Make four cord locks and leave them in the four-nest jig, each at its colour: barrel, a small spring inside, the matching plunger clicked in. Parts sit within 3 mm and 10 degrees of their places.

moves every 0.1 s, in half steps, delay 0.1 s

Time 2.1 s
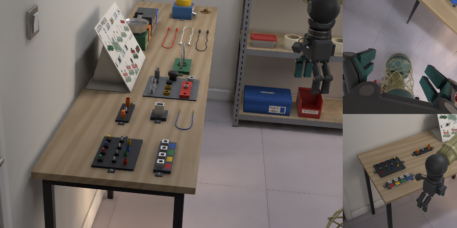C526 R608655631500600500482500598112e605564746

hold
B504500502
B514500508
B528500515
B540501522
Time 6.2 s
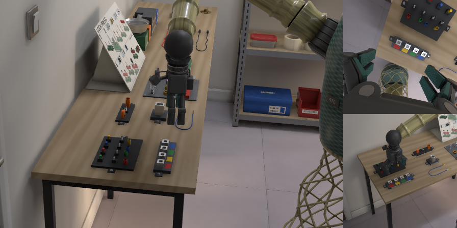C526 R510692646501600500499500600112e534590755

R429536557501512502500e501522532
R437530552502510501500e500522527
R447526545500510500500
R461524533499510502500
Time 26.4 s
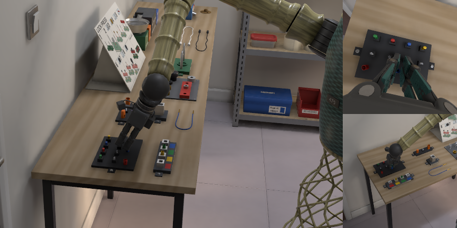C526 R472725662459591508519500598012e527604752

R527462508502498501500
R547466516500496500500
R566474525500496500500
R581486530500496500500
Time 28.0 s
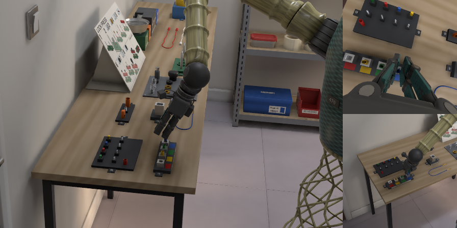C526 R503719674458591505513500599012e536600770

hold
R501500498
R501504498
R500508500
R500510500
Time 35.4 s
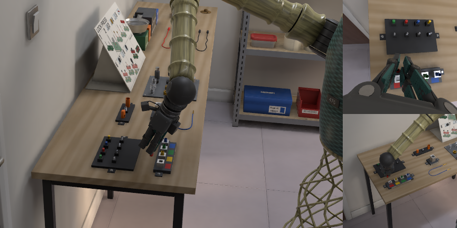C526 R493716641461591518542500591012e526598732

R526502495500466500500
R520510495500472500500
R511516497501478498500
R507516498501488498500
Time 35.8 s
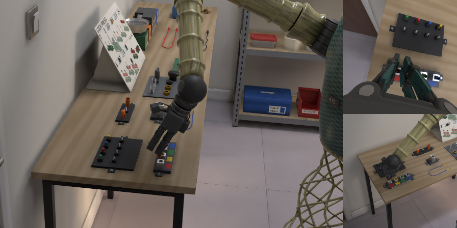C526 R499716640458590508517500598012e527597736

R502510499
R500506500e497510503
hold
R500502500
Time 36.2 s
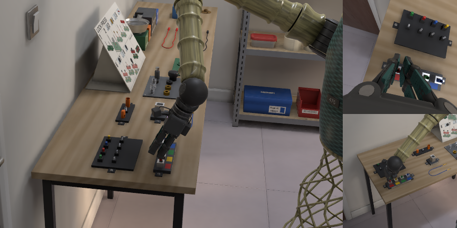C526 R500719640458591506512500599012e526599736

hold
hold
hold
hold
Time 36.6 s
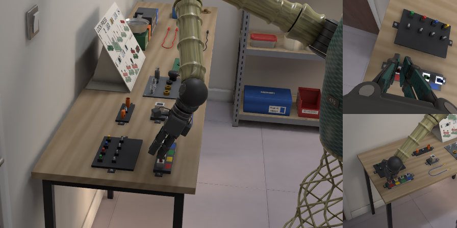C526 R499719640458591506512500599012e526599736

R500502500
R500506500
R500508500
R500508500
R500508500
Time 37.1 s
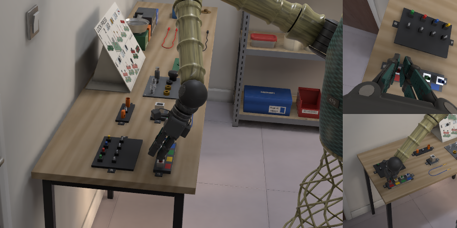C526 R499721640458591506512500599012e526600736

R500508500500500500510
hold
R500502500
hold
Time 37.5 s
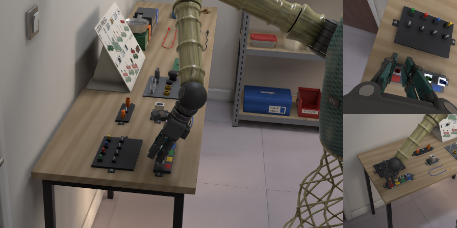C526 R499722640458591506512500599022e525600736

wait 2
R500488500
R498478499500500500495
R492470500499500498500
R479472502499500496500
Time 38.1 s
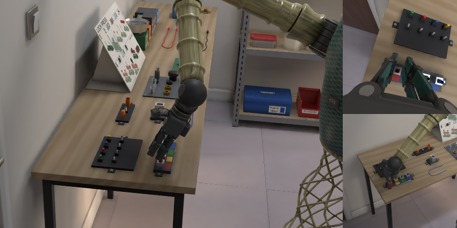C526 R499719640459591505512500599017e526599736

R457482506500500494500
R438496507498500491500
R424500509498500491500
R420500510498500491500e492526514
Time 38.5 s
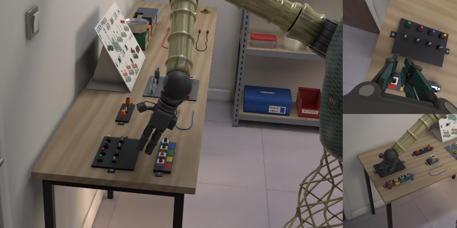C526 R488716642464593505512500599017e527599740

R420500510498500491500e491528510
R419502512500500494500e491526504
R426504510500500494500
R438506507498500493500
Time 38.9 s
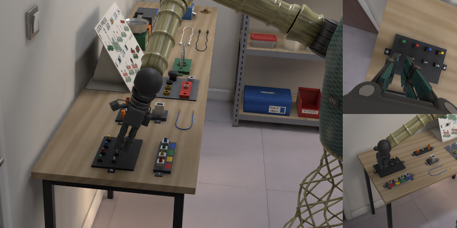C526 R470717644470595504512499599017e525605741

R457516504498500493500
R472520504
R487518502
R498510499
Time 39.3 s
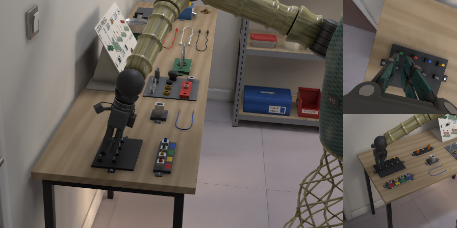C526 R461720645474597503512500599017e523610740

R502504499500500500500
hold
R500502500
hold
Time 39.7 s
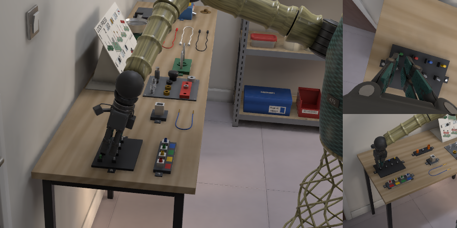C526 R461721645474597503512500599017e522611740

hold
hold
R501508498
R501518496
R501520498
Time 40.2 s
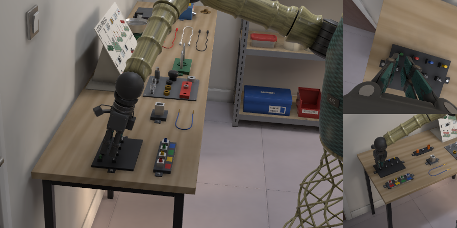C526 R461723645474597503512500599017e522611740

R501514498
R501506498
hold
hold
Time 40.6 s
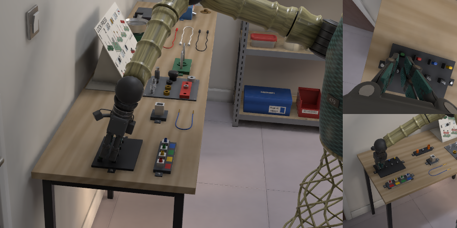C526 R461726645474597503512500599017e521613739

R502500501500500500489
hold
hold
hold
hold
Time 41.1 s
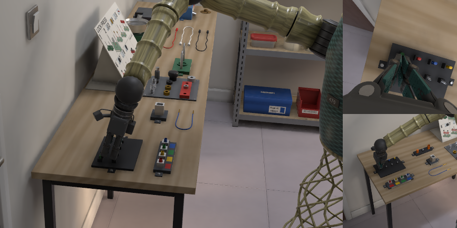C526 R461726645475597503512500599005e521613739

hold
R501488498
R502476499
R513468498
R530466496
R554470495
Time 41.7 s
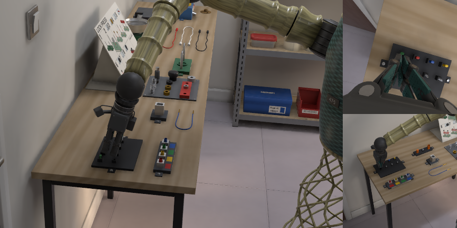C526 R462721644474597503512500599005e522611740

R576480491
R593492489
R598496487
R591500487
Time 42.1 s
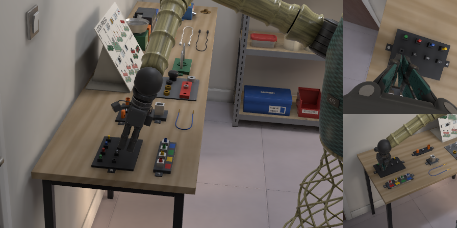C526 R478717643474597503512500599005e525604742

R578500489
R557498491
R535496495
R515500498
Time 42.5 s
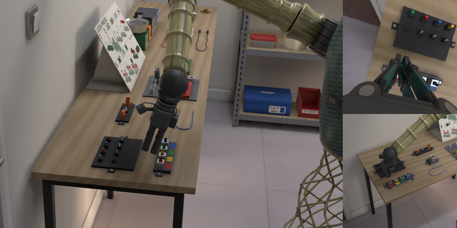C526 R495717641474596503512500599005e526600742

R504506499
R501506498
Re498508501
R500500500
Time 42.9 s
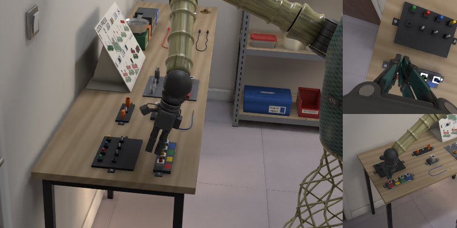C526 R497717641474597503512500599005e526600741

hold
hold
hold
R502502499
R507504498
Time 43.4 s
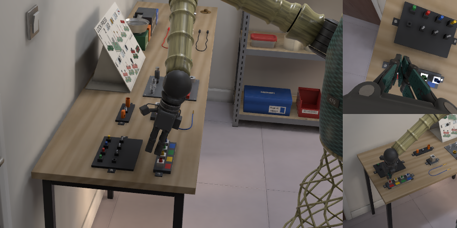C526 R497718641475597503512500599005e526601742

R511506497
R509506498
R504506499
R502508501
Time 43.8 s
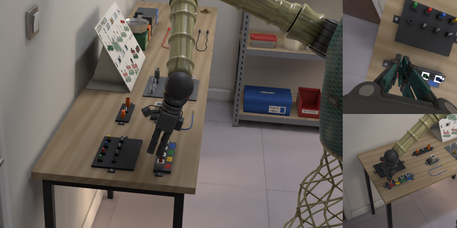C526 R498719640474597503512500599005e526601741

R500512500
R501508498500500500511
R501504498
hold
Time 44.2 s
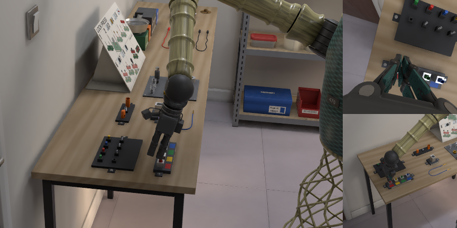C526 R498721640475597503512500599008e525602741

hold
hold
hold
R500488500
